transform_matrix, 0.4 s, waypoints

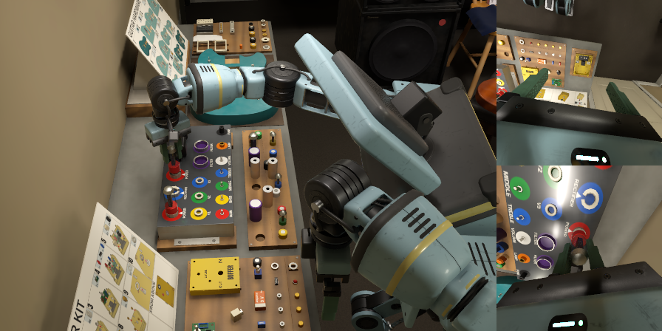R 684 -276 125, 0 0 -100, 82 57 0, 28. L 315 296 360, 0 0 -100, 0 100 0, 110. Base. Camera 404 811 1081, 5 -74 -67, -100 -5 -2
right matrix: -0.568 0.823 -0.001 0.684 0.823 0.568 -0.003 -0.276 -0.002 -0.002 -1.000 0.125; gripper: 0.028
left matrix: -1.000 0.000 0.000 0.315 0.000 1.000 0.000 0.296 0.000 0.000 -1.000 0.360; gripper: 0.110
base: 0.000 0.000 0.000

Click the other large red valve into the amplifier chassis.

right matrix: -0.569 0.823 -0.003 0.685 0.823 0.569 -0.004 -0.276 -0.002 -0.005 -1.000 0.105; gripper: 0.018
